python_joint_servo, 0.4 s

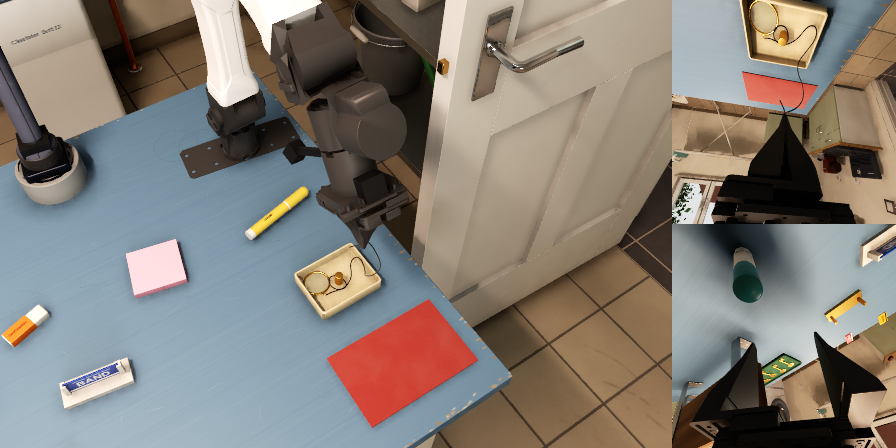R joints 8 -11 116 51 89 30, 337 -235 118, 39 7 -92, 32 93 21, 75. L joints -9 -2 107 44 88 -4, 406 355 130, 51 6 -86, -9 100 1, 0. Camera 814 143 785, -55 24 -80, 43 90 -2
right.servo_j([0.143, -0.191, 2.028, 0.896, 1.554, 0.515])
right.gripper.move(0.075)
left.servo_j([-0.165, -0.035, 1.872, 0.768, 1.542, -0.064])
left.gripper.move(0.000)

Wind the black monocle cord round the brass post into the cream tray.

left.servo_j([-0.051, -0.012, 2.035, 0.594, 1.601, 0.026])
